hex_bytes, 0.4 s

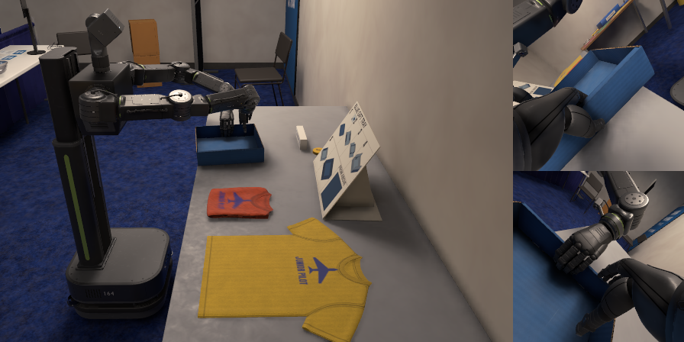R -54 738 1844, 1 100 5, -18 -4 98, 79, tips 12 -6 105, 18 85 105, 4 86 105, -11 85 103, -23 84 88. L -146 791 1889, -1 99 -16, -1 16 99, 3, tips 13 -43 101, 18 -59 105, 3 -58 104, -11 -56 102, -23 -58 91. Base. Camera 808, 0 46 89, 100 -1 0

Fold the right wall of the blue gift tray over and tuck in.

8057F480F8008008003308008008008027F48067FB7E1800800800800800800800800800800800800800FE4800800800800800800800800800800800800800800800800800800
